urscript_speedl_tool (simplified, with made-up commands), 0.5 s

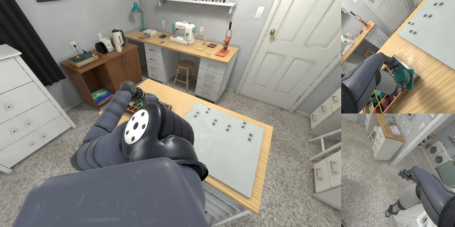R 459 248 -108, 0 100 0, 98 0 19, 96, tips 15 -12 123, 21 106 124, 4 106 125, -13 107 122, -28 104 102. L -102 557 558, 0 100 -1, -74 0 -68, 35, tips 15 -21 124, 23 -72 125, 6 -71 125, -10 -43 56, -22 -42 51. Base. Head 79 46. Camera 1541, 0 72 69, 100 0 0

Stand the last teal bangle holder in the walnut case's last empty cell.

right: speedl(in_tool([0.000, 0.000, 0.000, 0.00, 0.00, 0.00]), a=5)
right: rq_move(0)
right: set_thumb([0.000, 0.000, 0.000])
right: set_index([0.000, 0.000, 0.000])
right: set_middle([0.000, 0.000, 0.000])
right: set_ring([0.000, 0.000, 0.000])
right: set_little([0.000, 0.000, 0.000])
left: speedl(in_tool([-0.272, 0.001, 0.002, -0.01, 0.00, -1.00]), a=5)
left: rq_move(201)
left: set_thumb([0.000, 0.000, 0.000])
left: set_index([0.000, 0.000, 0.000])
left: set_middle([0.000, 0.000, 0.000])
left: set_ring([0.000, 0.000, 0.000])
left: set_little([0.000, 0.000, 0.000])
set_base([0.000, 0.000, 0.000])
set_head([0.00, 0.00])
